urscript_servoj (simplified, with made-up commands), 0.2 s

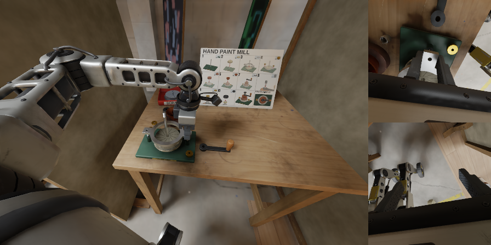R joints 18 130 -22 130 121 -67 20, 269 -380 155, 0 0 -100, 0 -100 0, 110. L joints 94 44 -94 113 -88 88 -2, 399 153 80, 0 0 -100, -95 -32 0, 28. Torso joints 370. Base. Head 25 42. Camera 116 35 409, 67 31 -67, 42 -91 0
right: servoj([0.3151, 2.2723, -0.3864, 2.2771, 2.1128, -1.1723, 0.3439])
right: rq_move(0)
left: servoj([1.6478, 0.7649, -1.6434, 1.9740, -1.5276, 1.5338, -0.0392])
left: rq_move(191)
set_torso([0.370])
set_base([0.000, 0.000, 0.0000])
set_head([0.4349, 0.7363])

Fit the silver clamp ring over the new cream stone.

left: servoj([1.6408, 0.7603, -1.6490, 1.9709, -1.5356, 1.5321, -0.0313])
left: rq_move(219)
set_base([0.000, 0.000, -0.0002])
set_head([0.4339, 0.7359])
